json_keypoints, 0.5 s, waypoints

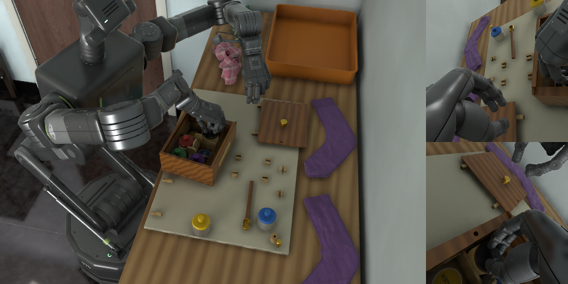R 359 144 79, 1 0 -100, 76 65 1, 13, tips 15 33 124, 24 61 125, 6 61 125, -10 43 56, -22 41 51. L 432 263 163, 0 0 -100, -71 70 0, 16, tips 15 -32 124, 24 -63 125, 6 -62 125, -10 -40 66, -21 -39 59. Camera 867 -646 1074, -35 56 -75, 85 53 0
{"right": {"points": [357.8, 143.4, 199.5, 347.0, 133.1, 79.3, 371.7, 154.4, 79.7], "thumb": [15.2, 33.3, 124.3], "index": [23.9, 60.9, 125.3], "middle": [6.4, 61.1, 124.9], "ring": [-10.0, 43.3, 55.6], "little": [-21.8, 41.5, 50.9]}, "left": {"points": [431.3, 263.0, 282.6, 419.0, 275.5, 162.5, 444.4, 250.3, 162.6], "thumb": [15.0, -31.6, 124.4], "index": [23.8, -62.5, 125.2], "middle": [6.2, -62.3, 125.5], "ring": [-9.9, -40.2, 65.8], "little": [-21.0, -39.0, 59.4]}}

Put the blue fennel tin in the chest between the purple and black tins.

{"right": {"points": [380.3, 130.2, 244.1, 363.1, 114.0, 123.9, 400.5, 146.6, 124.4], "thumb": [15.1, 23.9, 124.2], "index": [23.9, 68.0, 125.3], "middle": [6.4, 68.2, 124.8], "ring": [-9.9, 41.3, 61.2], "little": [-20.9, 39.3, 56.0]}, "left": {"points": [431.2, 263.1, 282.8, 418.6, 275.8, 162.7, 444.5, 250.1, 162.8], "thumb": [15.1, -32.1, 124.5], "index": [23.8, -63.1, 125.2], "middle": [6.3, -62.4, 125.4], "ring": [-10.0, -40.2, 65.1], "little": [-20.7, -39.0, 59.4]}}
